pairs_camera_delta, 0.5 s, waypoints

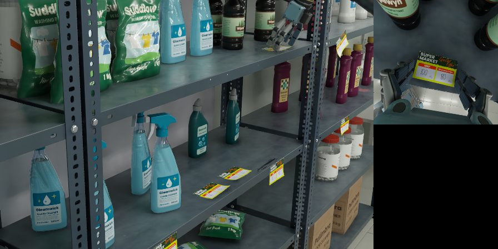R 324 -277 1834, -35 78 52, 58 -26 77, 107. Camera 1571, 2 -95 -31

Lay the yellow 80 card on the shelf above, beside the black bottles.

position x=+0 y=+1 z=+0 grip=+12
